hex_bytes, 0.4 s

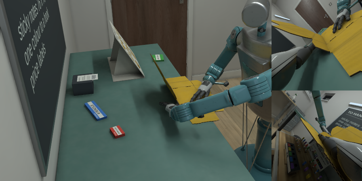R 286 817 1376, -31 89 -34, -53 -46 -72, 28, tips 53 105 74, 27 143 98, 4 152 103. L 114 785 1192, -11 94 32, 31 34 -89, 33, tips 64 -100 75, 26 -144 97, 4 -153 102. Base. Camera 1582, -3 46 89, 100 6 0

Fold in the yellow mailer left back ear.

800800800800800800DB981B7F17FE80580E7F980A80E7F97E383E8008047F37E0B127B57E27FF800800800800800800800800800
